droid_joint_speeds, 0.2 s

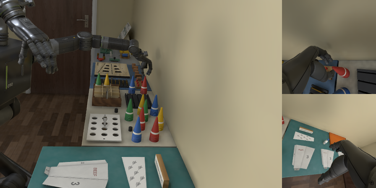R joints 143 63 -82 104 -86 108 -131, 401 -320 435, 0 0 -100, 99 -15 0, 96, tips 15 -12 123, 21 106 124, 4 106 125, -13 107 122, -28 104 102. L joints 111 57 -115 44 79 -55 44, 607 665 144, 4 3 -100, -64 -76 -5, 26, tips 15 -26 124, 24 -67 126, 6 -68 125, -10 -40 66, -22 -39 59. Torso joints 213. Base. Camera 819 -1018 680, -12 92 -38, 98 17 10

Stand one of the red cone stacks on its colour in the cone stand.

[0.00, 0.00, 0.00, 0.00, 0.00, 0.00, 0.00, 0.00, 0.000, 0.000, 0.000, 0.000, 0.000, 0.000, 0.000, 0.000, 0.000, 0.000, 0.000, 0.000, 0.000, 0.000, 0.000, -0.21, 0.01, 0.03, 0.00, -0.02, 0.17, 0.08, 0.73, 0.000, 0.000, 0.000, 0.000, 0.000, 0.000, 0.000, 0.000, 0.000, 0.000, 0.000, 0.000, 0.000, 0.000, 0.000, 0.000, 0.000, 0.000, 0.00]
